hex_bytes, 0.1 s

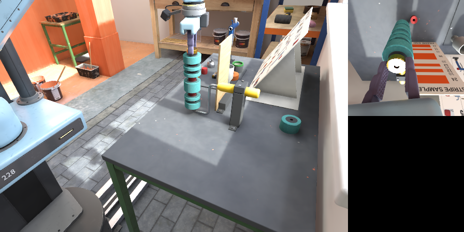R 48 214 671, -1 100 0, 27 0 96, 30. Camera 452, -3 58 81, 100 5 0

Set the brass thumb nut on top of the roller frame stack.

800800800800800800FFF
